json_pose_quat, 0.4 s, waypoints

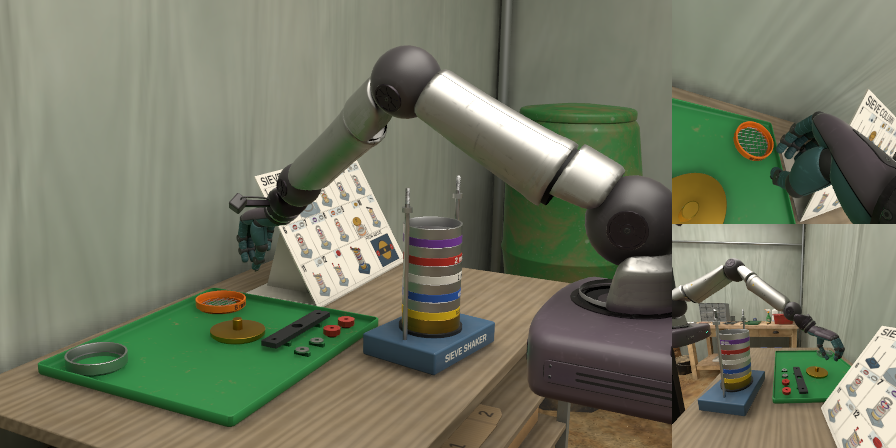R 783 -179 127, 23 -11 -97, 85 -46 25, 20, tips 15 30 124, 21 65 125, 4 64 125, -13 65 121, -28 67 109. Base. Camera -113 1058 551, 48 -84 -23, -87 -50 0
{"arm": {"position": [0.783, -0.179, 0.127], "rotation": [0.108, 0.852, 0.507, 0.069], "gripper": 0.020, "thumb": [0.015, 0.030, 0.124], "index": [0.021, 0.065, 0.125], "middle": [0.004, 0.064, 0.125], "ring": [-0.013, 0.065, 0.121], "little": [-0.028, 0.067, 0.109]}, "base": [0.000, 0.000, 0.000]}

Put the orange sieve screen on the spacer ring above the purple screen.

{"arm": {"position": [0.860, -0.169, 0.049], "rotation": [0.087, 0.902, 0.420, 0.040], "middle": [0.004, 0.065, 0.125]}}
